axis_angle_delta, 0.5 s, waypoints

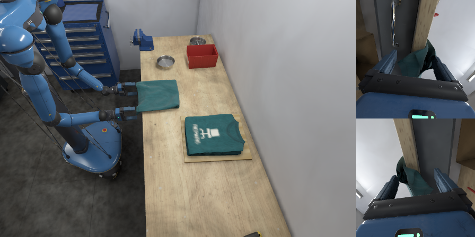R 457 -132 852, 100 -2 0, 0 0 -100, 94. L 467 106 853, 100 -2 0, 0 0 100, 94. Base. Camera 603 -1023 1991, 11 57 -81, 99 -15 3

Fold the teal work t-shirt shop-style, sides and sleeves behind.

right position: -2.5 -0.4 0.2; rotation: 0.17 0.68 -0.71 0.2; gripper: 9.4
left position: -2.9 0.6 0.1; rotation: 0.37 0.92 -0.15 0.1
base: 0.0 0.0 0.0
